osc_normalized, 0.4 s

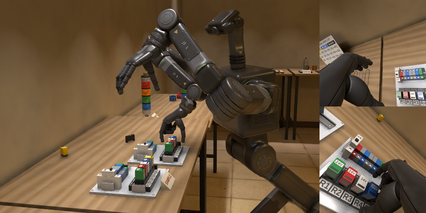R 298 -56 69, -1 1 -100, 90 -44 -1, 49, tips 15 3 124, 15 90 126, 6 43 74, -10 41 64, -22 39 58. L 486 234 337, 0 0 -100, -100 0 0, 96, tips 15 12 123, 21 -106 124, 4 -106 125, -13 -107 122, -28 -104 102. Base. Camera 688 1307 502, -24 -95 -20, -97 25 -3

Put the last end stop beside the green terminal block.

[0.031, -0.027, 0.263, 0.000, 0.000, 0.006, -0.01, 0.000, 0.000, 0.000, 0.000, 0.000, 0.000, 0.000, 0.000, 0.000, 0.000, 0.000, 0.007, 0.000, 0.000, 0.000, 0.000, 0.000, 0.000, 0.000, 0.000, 0.000, -1.00, 0.000, 0.000, 0.000, 0.000, 0.000, 0.000, 0.000, 0.000, 0.000, 0.000, 0.000, 0.000, 0.000, 0.000, 0.000, 0.000, 0.000, 0.000]
